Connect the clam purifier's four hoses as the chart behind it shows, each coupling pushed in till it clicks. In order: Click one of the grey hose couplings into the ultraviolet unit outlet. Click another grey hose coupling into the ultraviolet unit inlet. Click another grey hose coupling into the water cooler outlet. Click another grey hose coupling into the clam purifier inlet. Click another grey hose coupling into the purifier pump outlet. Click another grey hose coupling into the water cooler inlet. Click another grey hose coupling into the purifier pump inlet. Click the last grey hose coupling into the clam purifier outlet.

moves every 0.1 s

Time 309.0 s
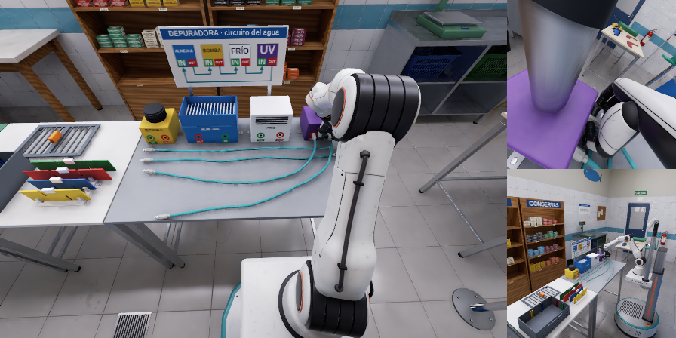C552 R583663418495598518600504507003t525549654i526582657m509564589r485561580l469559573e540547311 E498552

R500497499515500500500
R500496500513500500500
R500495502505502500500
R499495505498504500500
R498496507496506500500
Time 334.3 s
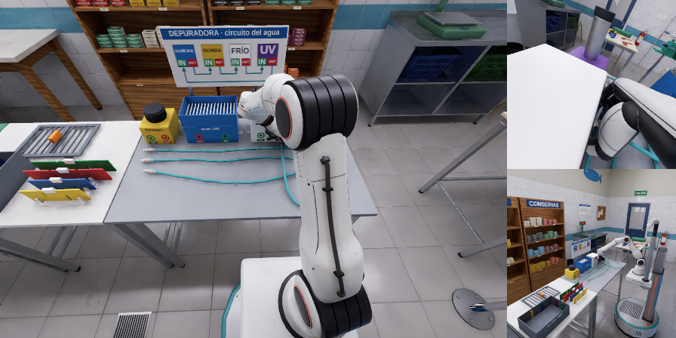C552 R527661418500596527600499503016t524540655i524593657m509561605r486557594l470556585e517547310 E498552

R496486490501499501500
R489483485503497501500
R480481479505494501500
R468481474507491501500
R460484471508488501500
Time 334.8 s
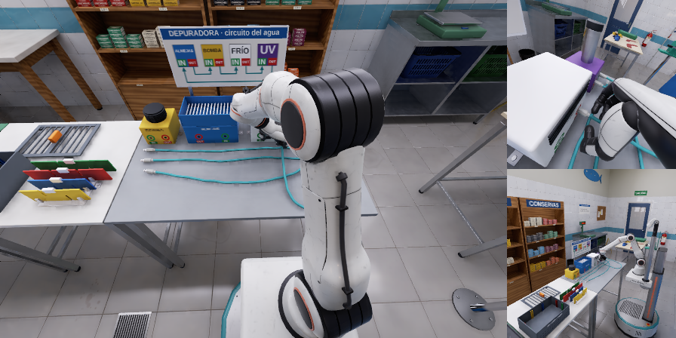C552 R517652409496594534599500512016t524540655i524593657m509561605r486557594l470556585e518539297 E498552

R456486469509487501500
R455486468510487502500
R453486467510486502500
R454487468509486502500
R453487468509486502500
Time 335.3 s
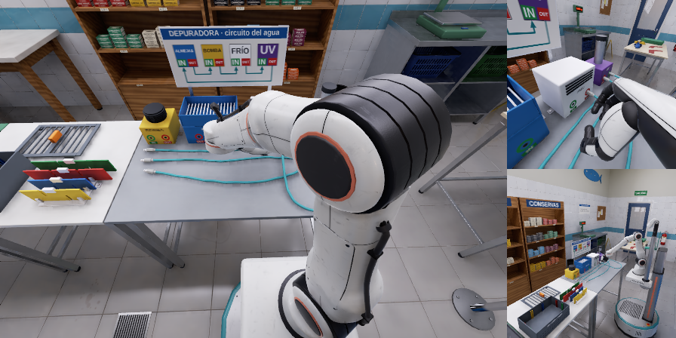C552 R491645393484586549593496537016t524540655i524593657m509561605r486557594l470556585e519532278 E498552

R454487469510486502500
R453487470509485502500
R453489472508485502500
R451493477505485500500
R450498483501484498500
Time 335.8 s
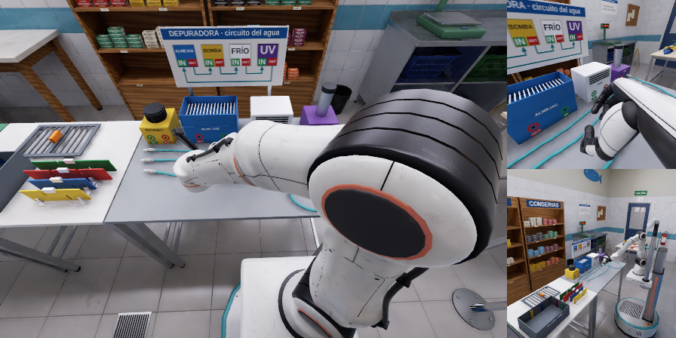C552 R463638378469577556580489559016t524540655i524593657m509561605r486557594l470556585e520530269 E498552

R448503491497484495500
R446509499494484492500
R444512504491483491500
R443514505489483490500
R444514506489483490500
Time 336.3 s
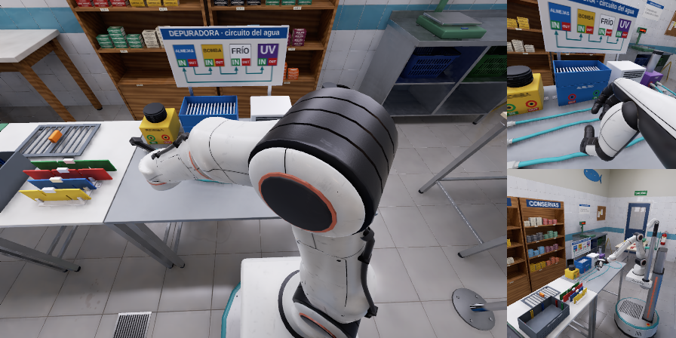C552 R433644376468588536557487581016t524540655i524593657m509561605r486557594l470556585e507534276 E498552

R444514506490483490500
R443514506490483490500
R444514506490483490500
R449516505491484491500
R458518504492487493500
